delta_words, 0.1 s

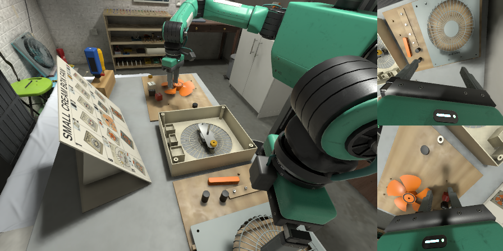R -41 383 718, 1 100 -1, -45 0 -90, 40. L 148 286 123, 1 100 -1, -14 -1 -99, 110. Base. Camera 1302, 5 66 75, 100 -8 0

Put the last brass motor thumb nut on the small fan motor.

R left 29 down 1 away 51 ccw 1 L right 0 tipaway 0 B500500500
